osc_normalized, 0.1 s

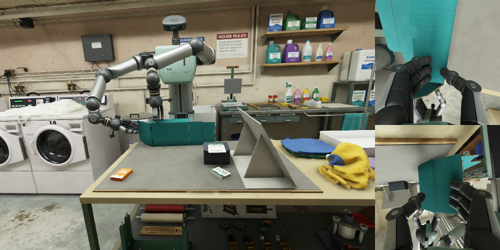R 479 -243 931, -24 89 -40, -97 -22 8, 50, tips 0 -35 145, 23 33 146, 0 33 147, -23 31 147. L 506 -90 997, -16 -1 -99, 99 4 -16, 17, tips 0 15 141, 23 -21 146, 0 -20 146, -23 -20 146. Base. Camera 1567 146 1222, -97 -6 -24, -5 100 -4

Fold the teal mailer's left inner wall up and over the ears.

[-0.070, 0.098, -0.001, 0.036, 0.006, -0.048, 0.21, 0.000, 0.000, 0.000, 0.000, 0.000, 0.000, 0.000, 0.000, 0.000, 0.000, 0.007, -0.004, 0.000, 0.000, 0.000, 0.000, 0.000, 0.000, 0.58, 0.000, 0.000, 0.000, 0.000, 0.000, 0.000, 0.000, 0.000, 0.000, 0.000, 0.000, 0.000, 0.000, 0.000, 0.000]
